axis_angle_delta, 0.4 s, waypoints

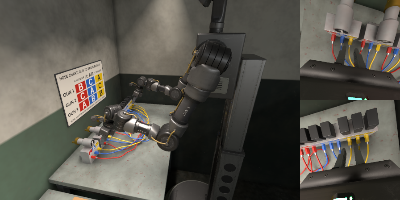R 628 -302 954, 40 4 -92, 8 -100 0, 25. L 587 254 953, 39 3 -92, 7 -100 0, 25. Base. Camera 118 874 1512, 27 -88 -39, -96 -28 -2

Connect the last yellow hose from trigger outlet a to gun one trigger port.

right position: -0.9 0.0 0.7; rotation: -0.49 0.87 -0.10 0.2; gripper: 6.5
left position: -0.9 0.0 0.8; rotation: 0.00 1.00 0.01 0.2; gripper: 6.5
base: 0.0 0.0 0.0
